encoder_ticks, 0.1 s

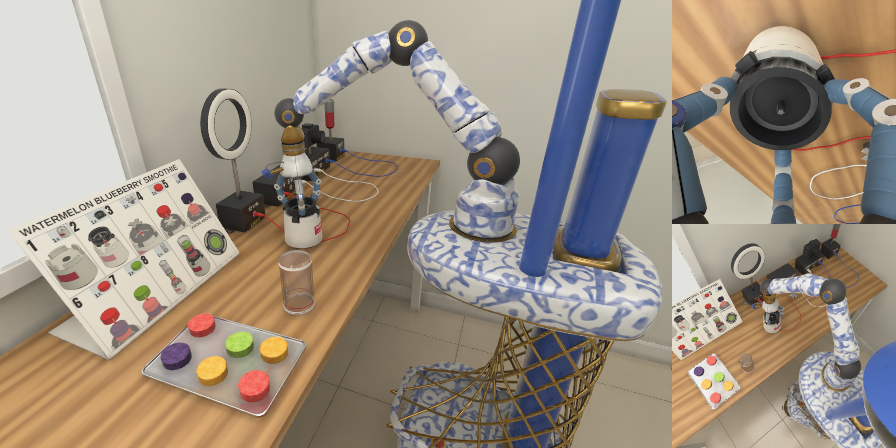R joints 14 38 34 93 -26 58 83, 546 70 124, -3 -4 -100, 58 -81 2, 80, tips 0 -52 146, 40 22 146, -40 22 146. Torso joints 583. Base. Camera 2 920 585, 40 -79 -47, -90 -44 -3
2212,2485,2429,3108,1752,2711,2989,80,0,-52,146,40,22,146,-40,22,146,583,0,0,2048

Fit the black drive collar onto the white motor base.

2229,2483,2434,3127,1759,2678,2980,65,0,-37,145,19,11,141,-17,12,141,583,0,0,2048
